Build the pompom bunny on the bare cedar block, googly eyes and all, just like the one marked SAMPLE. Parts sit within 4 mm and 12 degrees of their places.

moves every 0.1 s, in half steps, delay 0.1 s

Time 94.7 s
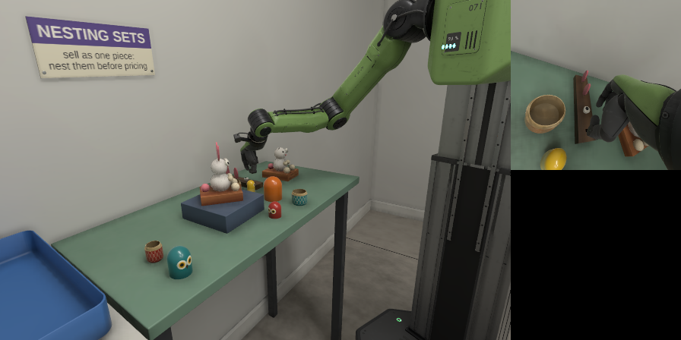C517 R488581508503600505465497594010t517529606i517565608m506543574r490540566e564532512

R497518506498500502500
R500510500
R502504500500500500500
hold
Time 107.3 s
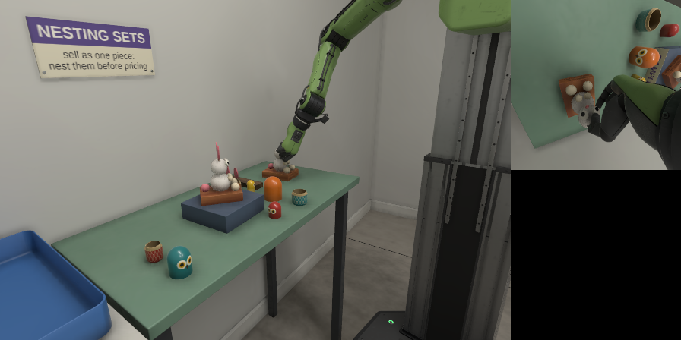C517 R520568527454548575476574437004t517533606i518560608m506544565r490542558e572467542

Rt500496500i500503500
Rt500498500i499503500m500500502r500499502
Rm500499505r500499504
Rm500500506r500499505
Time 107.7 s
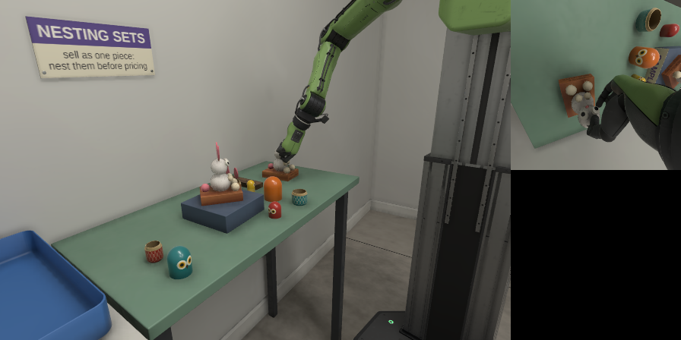C517 R520568527454548575476574437010t517529606i518564608m506544566r490542558e572467542

R501498496m500500506r500499505
R505494491m500500504
R509490482r500500502
R512486475r500500501
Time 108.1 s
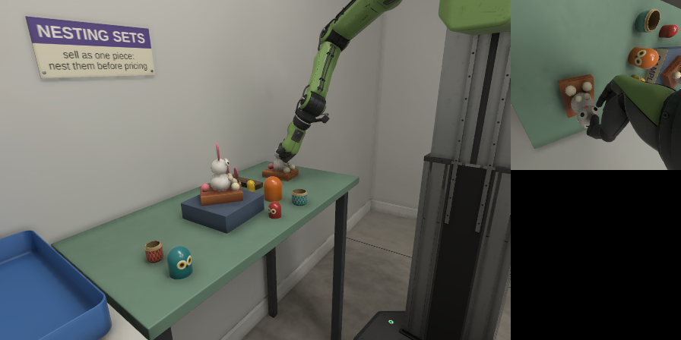C517 R520567526454549575476574437010t517529606i517565608m506544573r490540565e572467542

R512486475m500500501r500500501
R509490482
R505494491
hold
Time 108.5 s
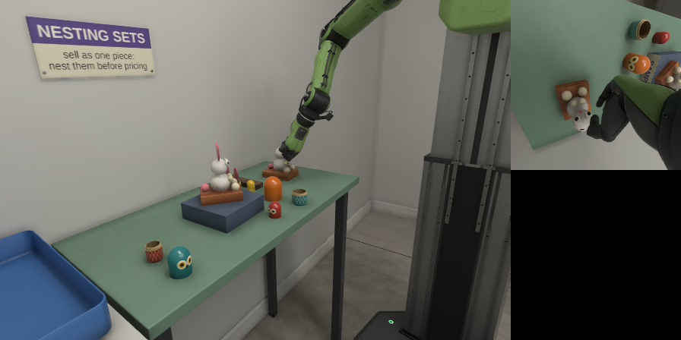C517 R522565521454548575476574437010t517529606i517565608m506543574r490540566e572467542

R500500500500500500500
hold
R501500498
Rt500498502i500502503m500500502
Rt501491511i498512513m499502516
Rt501476517i502527517m498519538
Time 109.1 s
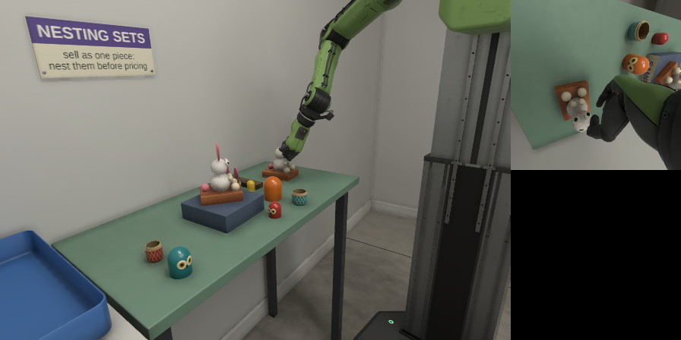C517 R523564521454549575476574437011t517529607i517565609m506543575r490540566e572467542

Rt498465514i503534511m499543546
Rt498470505i505527502m501553532
Rt497483499i506513499m502543512
Rt499493498m501524501
